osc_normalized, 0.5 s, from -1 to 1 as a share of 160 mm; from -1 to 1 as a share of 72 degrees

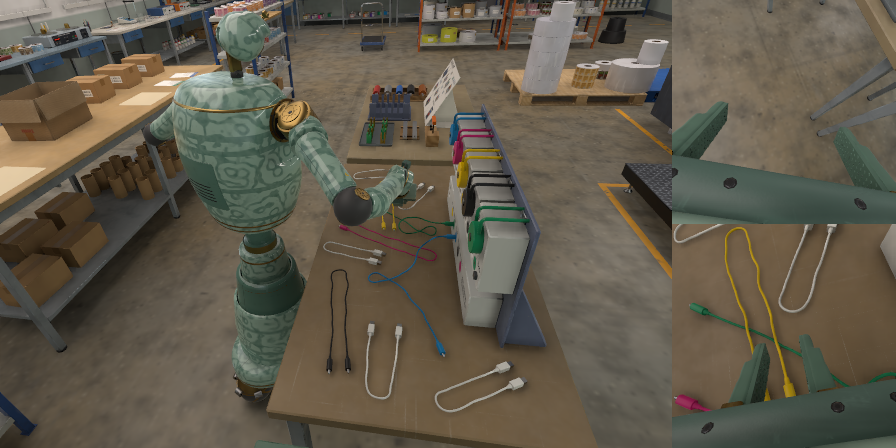R 327 -402 953, 57 32 -75, 49 -87 0, 32. L 364 403 1037, 66 1 -75, 1 -100 0, 110. Base. Camera -657 -984 1674, 60 54 -58, 64 -77 -5

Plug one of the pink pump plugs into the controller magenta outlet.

[-0.350, 0.444, -0.040, 0.001, 0.002, 0.473, 0.42, 0.000, 0.000, 0.000, 0.000, 0.000, 0.000, -1.00, 0.000, 0.000, 0.000]
